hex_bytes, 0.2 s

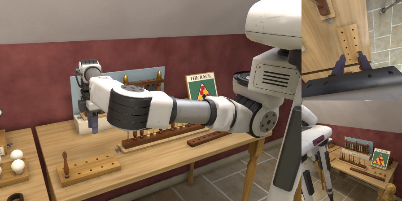R -204 442 838, 0 100 1, 49 0 -87, 40. Base. Camera 635, 1 36 93, 100 -3 0

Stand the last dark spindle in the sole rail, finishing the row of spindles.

5B986A842800800800A33800800800
